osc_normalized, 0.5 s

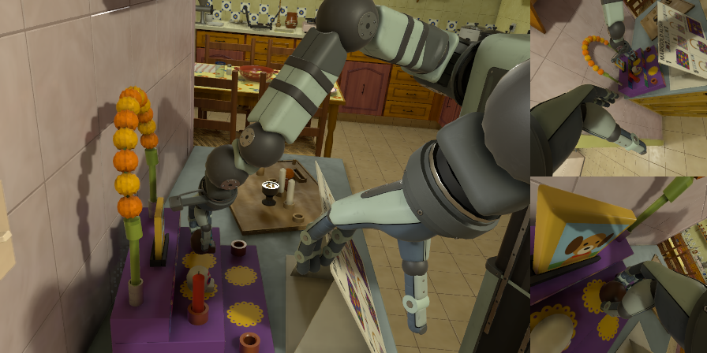R 540 -257 142, 1 7 -100, 0 -100 -7, 35, tips 13 15 105, 17 62 105, 4 63 105, -10 57 103. L 546 205 377, 0 -1 -100, -28 96 0, 81, tips 13 10 103, 18 -89 104, 3 -89 105, -11 -90 102. Base. Camera 770 446 614, -41 -81 -41, -91 41 8

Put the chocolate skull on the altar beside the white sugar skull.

[0.022, 0.000, -0.130, -0.001, 0.001, -0.021, 0.50, 0.000, 0.000, 0.000, 0.000, 0.000, 0.000, 0.000, 0.000, 0.000, 0.000, 0.000, 0.000, 0.000, 0.000, 0.000, 0.000, 0.000, 0.000, -1.00, 0.000, 0.000, 0.000, 0.000, 0.000, 0.000, 0.000, 0.000, 0.000, 0.000, 0.000, 0.000, 0.000, 0.000, 0.000]
